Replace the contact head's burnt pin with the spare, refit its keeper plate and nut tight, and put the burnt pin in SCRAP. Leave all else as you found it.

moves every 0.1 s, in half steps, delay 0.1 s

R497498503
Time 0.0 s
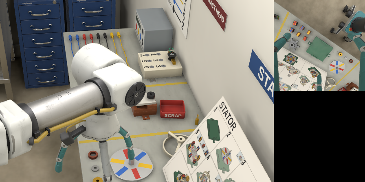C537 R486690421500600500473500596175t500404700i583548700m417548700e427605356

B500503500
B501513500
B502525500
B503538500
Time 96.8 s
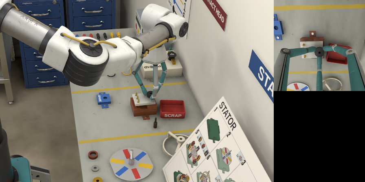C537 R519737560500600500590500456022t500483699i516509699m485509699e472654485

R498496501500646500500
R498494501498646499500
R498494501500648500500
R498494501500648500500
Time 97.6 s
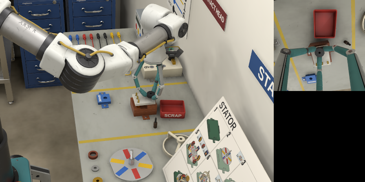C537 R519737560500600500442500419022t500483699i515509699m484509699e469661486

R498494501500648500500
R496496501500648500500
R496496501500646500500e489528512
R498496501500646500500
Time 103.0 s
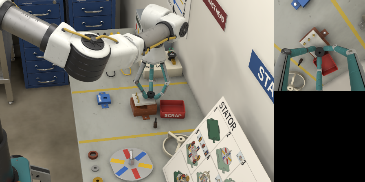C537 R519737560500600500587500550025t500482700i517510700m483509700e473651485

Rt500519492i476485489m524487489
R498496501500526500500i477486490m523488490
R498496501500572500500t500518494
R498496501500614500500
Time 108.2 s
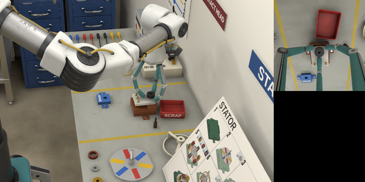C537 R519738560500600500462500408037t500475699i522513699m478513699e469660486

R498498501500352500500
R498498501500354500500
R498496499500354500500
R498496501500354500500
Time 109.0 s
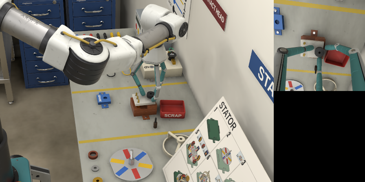C537 R519738560500600500599500489037t500475699i522513699m478512699e472654485

R498496501500384500500t500504500i496498500m504498500
R498498501500430500500t500504500i496498500m504497500
R498498499t500504500i496498500m504497500
Rt500499500i496498500m500501500
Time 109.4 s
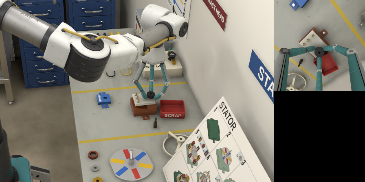C537 R519738560500600500588500547027t500480699i517510699m482510700e473651485

Rt500505498i494496497m508497497
Rt500514495i484489493m518490493
R498498501500512500500t500516495i482488492m520489492
R498496501500554500500m519490493
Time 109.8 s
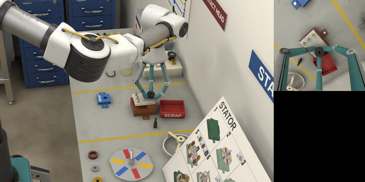C537 R519738560500600500586500550024t500481699i516510699m484509699e473651485

R498496501500598500500i482489493
R498496501500630500500i481490493m517488493
R497496503500642500500i480491493
R497496503500646500500
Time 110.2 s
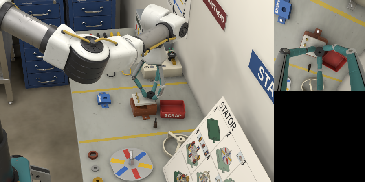C537 R519738560500600500600500496023t500482698i517508699m486510699e472653485

R498498501500646500500
R498498501500646500500
R498498501500646500500e489524501
R498496501500648500500
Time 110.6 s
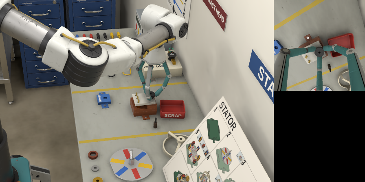C537 R519738560500600500570500428023t500482698i516508699m485509699e471655485

R498496501500648500500i480492493m516487493
R498496501500648500500
R498498501500646500500
R498498501500646500500
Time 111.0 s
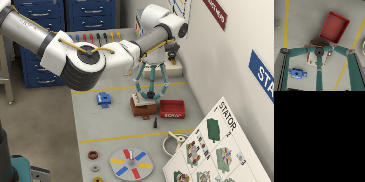C537 R519738560500600500490500401023t500482698i516509699m485509699e470659486

R498496501498646499500
R498496501498648499500
R498498501500648500500e488528507
R498496501500648500500
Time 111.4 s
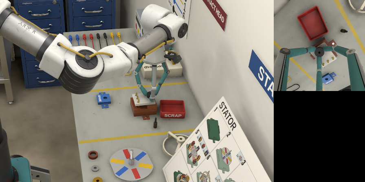C537 R519738560500600500412500453023t500482698i515509699m484509699e468662487

R498498501500646500500
R498496501500646500500
R498496501500648500500
R498498501500648500500
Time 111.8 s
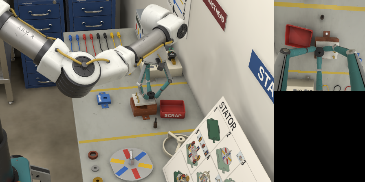C537 R519738560500600500407500537023t500482698i515509699m484509699e466667488

R498498501500648500500e484532514
R498498501500646500500
R498496501500646500500t500510497i487493495m512492495
R498496501500646500500t500503499i496498499m504498499
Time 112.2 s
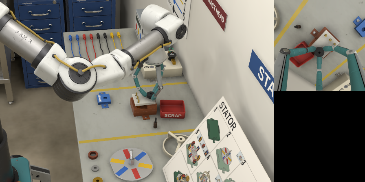C537 R519738560500600500459500591023t500482698i515509699m484509699e464672490

R498496501500636500500t500499500i500501500m499500500
R498498501500594500500t500499500i501501500m498500500
R498498501500548500500t500498500i501502500m498500500
Rt500498500i502501500m498501500
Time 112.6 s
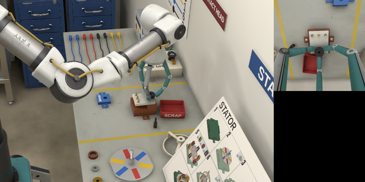C537 R519738560500600500538500593027t500480699i517510699m483510699e461676493

Rt500497500i503502500m497502500
Rm497502500
Rt500498500i502501500m497502500
R496496501498470499500t500498500
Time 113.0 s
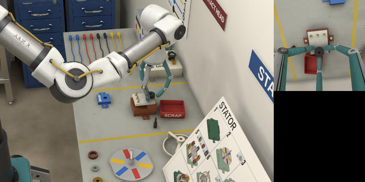C537 R519738560500600500541500591034t500477699i520512699m480512699e461677493

R496496501498424499500i501501500
R498496499500382500500t500499500
R498498499500362500500t500499500
R498498499500356500500t500500501
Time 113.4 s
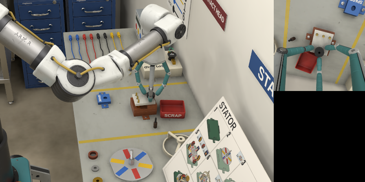C537 R519738560500600500507500600037t500475699i521513699m478512699e462674492

R498498501500354500500t500500501e513476489
R498498501500354500500
R498496501500354500500
R498496501500352500500
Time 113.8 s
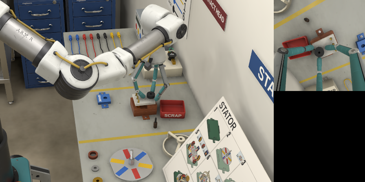C537 R519738560500600500422500562037t500475700i521513699m478513699e465670489

R498496501500352500500
R498498501500352500500
R498498501501354498500
R498498499501354498500
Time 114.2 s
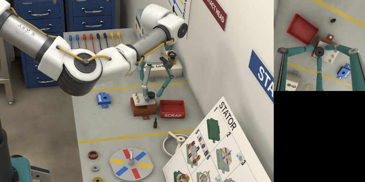C537 R519738560500600500400500490037t500475700i521513699m478513699e467665488

R498496501500354500500
R498498501500352500500
R498496501500352500500
R496498501500352500500e505486495
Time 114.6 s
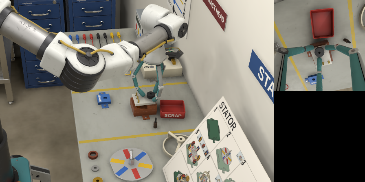C537 R519738560500600500453500412037t500475700i521513699m478513699e469660486

R498496501500354500500
R498498501500354500500
R498496501500354500500
R498498499500352500500
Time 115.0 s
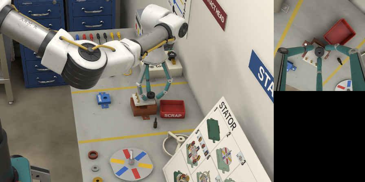C537 R519738560500600500537500407037t500475700i521513699m478513699e471657486

R498498501500352500500
R498498501500354500500
R498496501500354500500t500501500
R498498501500354500500t500506500i497497500m504498500
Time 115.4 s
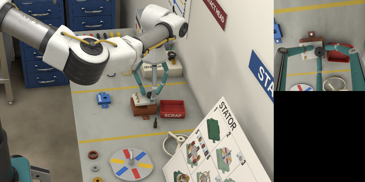C537 R519738560500600500591500459037t500475700i521513699m478513699e472654485

R498496501500354500500
R498498501500382500500t500506500i497498500m504498500
R498498499500430500500t500506500i496498500m504498500
R498496499500470500500t500501499m504498500
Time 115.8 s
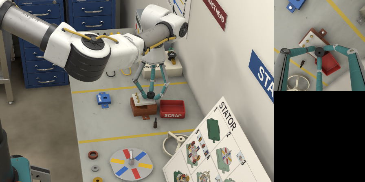C537 R519738560500600500589500545028t500481700i518510699m482511699e473651485

Rt500500499i496498500m499500500
Rt500508498i494496498m506496498
R498498501t500516495i484491494m516491494
R498498501500512500500t500513496i487492495m514492495
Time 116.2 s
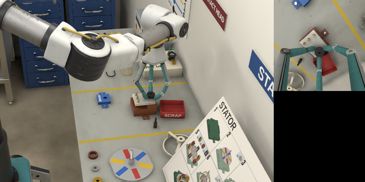C537 R519738560500600500586500551024t500482700i517510699m483509699e473651485

R498498501500550500500t500515496i483490494m516490494
R499496502500592500500t500517495i480488492m519488493
R499496502500622500500t500518494i478488491m520487492e493520502
R499496502500634500500
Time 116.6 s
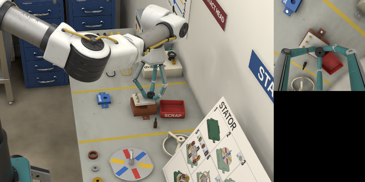C537 R519738560499600500598500520023t500483699i516509699m485510699e473651485

R498498501501636498500t500519493i477487490m521486491
R498498501501638498500t500522492i474486488m524485489
R499498502500638500500t500523491i472485487m526484488
R499496502500638500500t500525490i470483486m529482486
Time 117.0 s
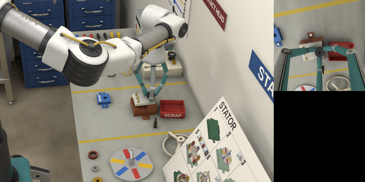C537 R519738560500600500582500443022t500483699i516509699m485509699e471655485

R500496500500638500500
R498496499498638499500
R498496499500638500500t500525491
R498496499500638500500
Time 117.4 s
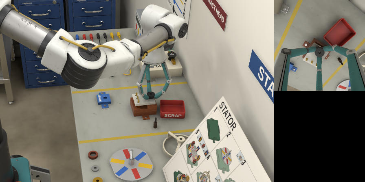C537 R519738560500600500515500401022t500484699i516509699m484509699e470657486

R498496499500638500500
R496496499500638500500e490524506
R496496499500636500500
R496496499500636500500
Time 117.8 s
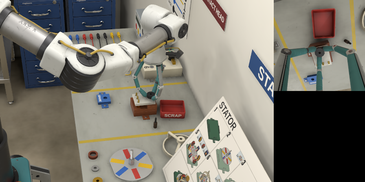C537 R519738560500600500438500422022t500484699i515509699m484509699e469660486

R496496499498638499500
R496496501500638500500
R496496501500638500500
R496496501500638500500
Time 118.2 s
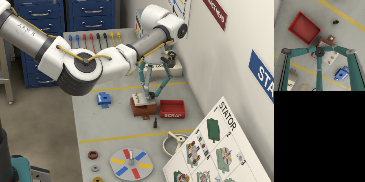C537 R519738560500600500400500491022t500484699i515509699m484509699e467664487

R496496501499638502500
R496496501499634502500e486528513
R496496501500624500500
R496496501500614500500
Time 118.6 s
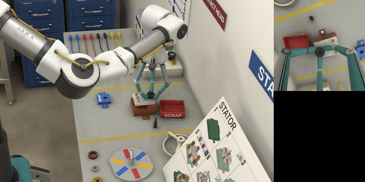C537 R519738560500600500425500566022t500484699i517508699m486511699e466668489

R496496501500606500500t500524491i468485485m526478486
R495496503500594500500i467489486m526475486
R495496503500564500500i465493486m524473486
R495496503500534500500i464497486m522470486
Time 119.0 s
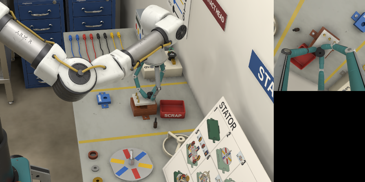C537 R519738560500600500470500595022t500485699i518501698m489515698e463672490

Ri464498486m521469486
Ri463499487m520468486
Ri463500486m520467486
hold
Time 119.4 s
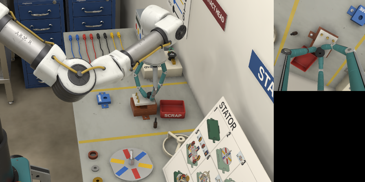C537 R519738560500600500484500599021t500485699i517502698m486512699e463673490

R497496503500516500500i462501486
R499496504500540500500
R499496504500544500500
R499496504500532500500
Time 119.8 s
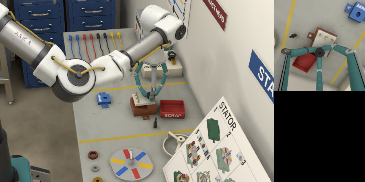C537 R519738560500600500492500600021t500484699i516505698m484510699e463673491

Ri466493486
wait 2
Rt500522492i468489487m526476486
Rt500511497i484496495m512487495
Rt500499500i500501500m500500501
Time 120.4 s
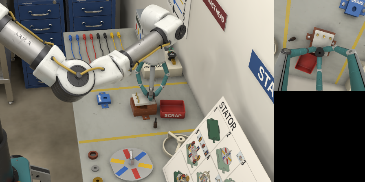C537 R519738560500600500505500600022t500484699i515509698m484509699e462674491

Ri500501500m499500500
Rt500499500i500502500m498500500
Rt500499500i500502500m498500500
Rt500498500i501502500m497501500
Rt500492500i506504500m495503500
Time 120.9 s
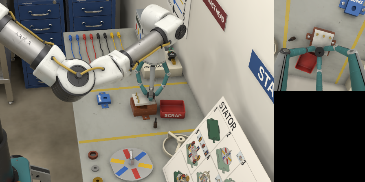C537 R519738560500600500506500600028t500480699i517511699m482510700e462674492

Ri507503500m495503500
Ri504501500
hold
R498488501
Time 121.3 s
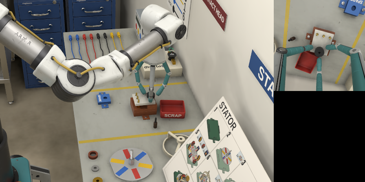C537 R519738560500600500506500600041t500473699i524514699m476513700e462674492

R498472501i501500500m501500500
R500462485500484500500t500506500i496497500m505498500
R503462464500460500500t500510500i492495500
R508472436500430500500t500505500m505497500
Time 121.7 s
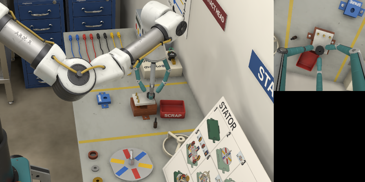C537 R519734559500600500501500600035t500476699i521512699m479512700e463673491

R513482417500404500500t500504500i496498500m504497500
R514496407500386500500t500503499i497499499m504497499
R514510405500378500500t500512497i488493496m513492495
R510522422500386500500t500504499i495497499m506497498
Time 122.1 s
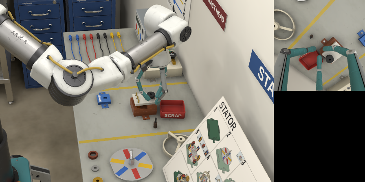C537 R521732547500600500456500590023t500482699i515509699m484509699e463667480

R507530448501400498500t500510497i487492495m514492495
R503528474499428498500t500493502i507504503m493504503
R501516490498460499500
hold
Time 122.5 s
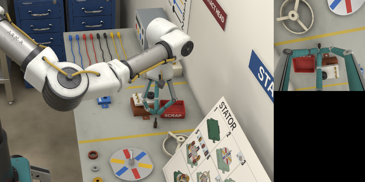C537 R523736536500600500412500548002t500491697i506503696m494503696e461664472

R498498501500496500500t500498501
hold
hold
R499512502
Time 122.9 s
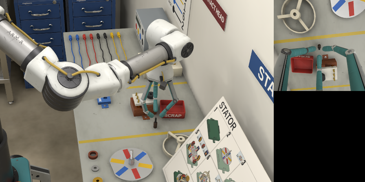C537 R523737535500600500409500542021t500482700i515508699m485508699e461664472

R499528502
R499538502
R498534499e492520506
R498522499
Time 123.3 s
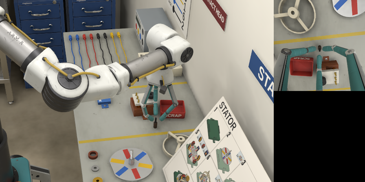C537 R523741536500600500409500542021t500482700i515508699m485508699e460665472

hold
hold
Rt500503500i498499500m502499500
Rt500506500i496498500m504498500
hold
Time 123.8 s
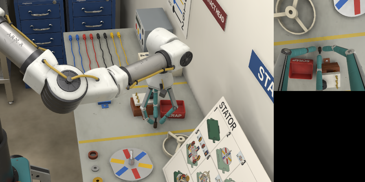C537 R523744535500600500409500542021t500482700i515508699m485508699e460667473

Rt500506500i496497500m504498500
Rt500506500i496497500m504498500
Rt500506500i496498500m504498500
Rt500506500i496498500m504498500
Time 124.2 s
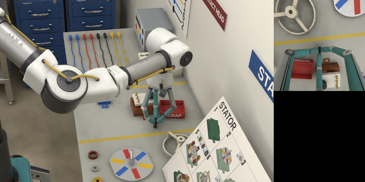C537 R523744535500600500409500542007t500491700i509505700m490505699e460667473

Rt500501500i495498500m500500501
Rt500504498i495497498m505497498
Rt500505498i494496497m507496497
Rt500504498i496498497
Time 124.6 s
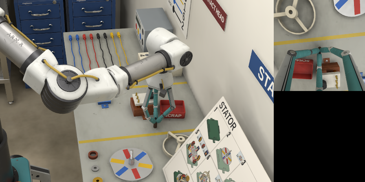C537 R523744535500600500409500542002t500494700i507504700m491505700e460667473

Ri495498498
hold
hold
R498478501
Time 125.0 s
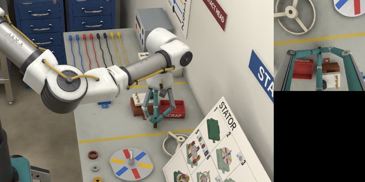C537 R523744535500600500409500542002t500495699i507504699m492504699e460667473

R499458504i494498498
R505424512
R513404522m507497497
R534410552
